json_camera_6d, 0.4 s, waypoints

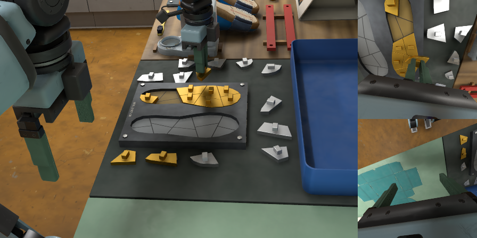R -146 29 646, 8 80 60, 23 -60 77, 110. L 56 -130 1193, 9 80 60, 38 -58 72, 11. Base. Camera 695, -9 -80 -60
{"right": {"position": [-0.146, 0.029, 0.646], "rotation": [-0.969, -0.073, 0.234, 0.230, -0.599, 0.767], "gripper": 0.110}, "left": {"position": [0.056, -0.130, 1.193], "rotation": [-0.922, -0.160, 0.352, 0.375, -0.585, 0.719], "gripper": 0.011}, "base": [0.000, 0.000, 0.000]}

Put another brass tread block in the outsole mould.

{"right": {"position": [-0.146, 0.029, 0.646], "rotation": [-0.969, -0.072, 0.235, 0.230, -0.598, 0.767], "gripper": 0.110}, "left": {"position": [-0.014, -0.119, 1.194], "rotation": [-0.410, -0.519, 0.750, 0.908, -0.305, 0.286], "gripper": 0.000}, "base": [0.000, 0.000, 0.000]}
